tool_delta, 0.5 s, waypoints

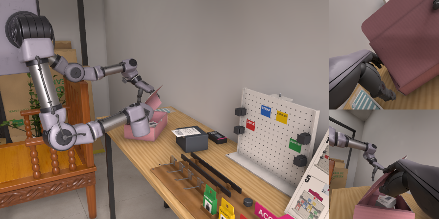R -128 462 1329, -29 54 79, 37 -70 61, 26, tips 14 39 124, 26 103 125, 5 57 126, -11 52 120, -30 54 109. L -94 487 1572, 7 99 -8, -95 9 31, 81, tips 15 1 125, 25 -95 126, 5 -94 125, -15 -95 122, -38 -93 108. Base. Camera 588, 0 31 95, 100 0 0

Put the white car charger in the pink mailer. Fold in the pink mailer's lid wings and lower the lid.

R489478487511491509499t500500500i500499501m500501500r500499499l500500499 L482494492502496497515t500511499i502489498m500488500r499488500l498491495 B500500500
